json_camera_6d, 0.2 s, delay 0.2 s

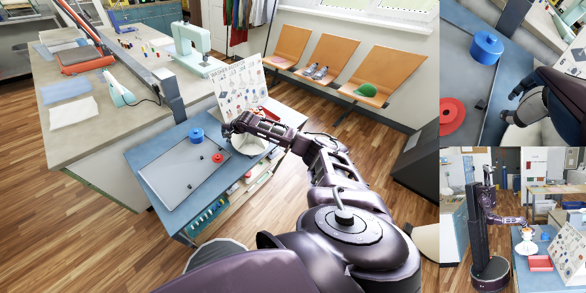R 29 -40 729, -7 65 75, -48 -68 55, 10, tips 12 23 104, 13 55 105, 5 36 62, -8 34 55, -18 33 50. Base. Head -22 51. Camera 1422, 0 -62 -78
{"arm": {"position": [0.029, -0.040, 0.729], "rotation": [-0.872, 0.325, -0.365, -0.483, -0.684, 0.546], "gripper": 0.010, "thumb": [0.012, 0.023, 0.104], "index": [0.013, 0.055, 0.105], "middle": [0.005, 0.036, 0.062], "ring": [-0.008, 0.034, 0.055], "little": [-0.018, 0.033, 0.050]}, "base": [0.000, 0.000, 0.000], "head": [-0.376, 0.898]}

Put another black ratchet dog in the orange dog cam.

{"arm": {"position": [0.020, -0.022, 0.745], "rotation": [-0.875, 0.323, -0.361, -0.479, -0.686, 0.548], "gripper": 0.010, "thumb": [0.013, 0.023, 0.104], "index": [0.013, 0.056, 0.106], "middle": [0.005, 0.037, 0.062], "ring": [-0.008, 0.034, 0.055], "little": [-0.017, 0.033, 0.049]}, "base": [0.000, 0.000, 0.000], "head": [-0.375, 0.898]}
